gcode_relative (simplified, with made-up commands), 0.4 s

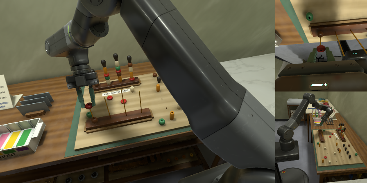R 500 348 146, -50 5 -87, -9 -100 0, 31. Base. Camera 16 243 533, 77 -16 -61, -27 -96 -9

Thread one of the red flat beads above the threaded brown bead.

G91 G1 X-2.6 Y0.3 Z-14.2 A0.0 B0.0 C0.0 S26.8
